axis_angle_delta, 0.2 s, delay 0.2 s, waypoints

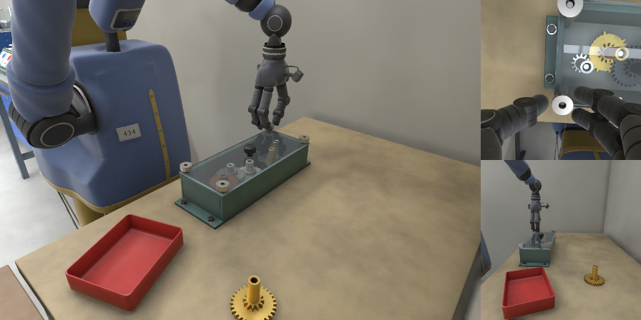R 480 209 927, 0 0 -100, 1 -100 0, 30, tips 0 -27 176, 15 25 178, -15 25 178. Base. Camera 1000 -501 1283, -58 65 -48, 74 67 0

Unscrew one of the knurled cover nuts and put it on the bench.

position: 0.2 -0.1 0.0; rotation: -0.01 0.00 -1.00 47.4; gripper: 2.9; thumb: 0.0 0.0 0.0; index: 0.0 0.0 0.0; middle: 0.0 0.0 0.0
base: -0.1 0.0 0.0
